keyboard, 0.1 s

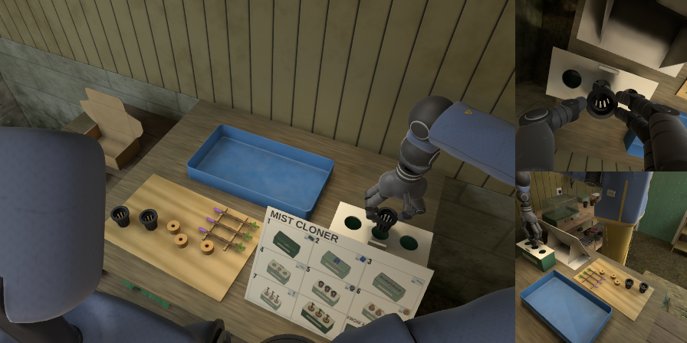R 343 841 617, 0 100 8, -98 -1 18, 46, tips 0 -35 176, 15 33 178, -15 34 178. Base. Camera 1068, -1 74 68, 100 1 0

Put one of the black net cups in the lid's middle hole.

> f5 x15
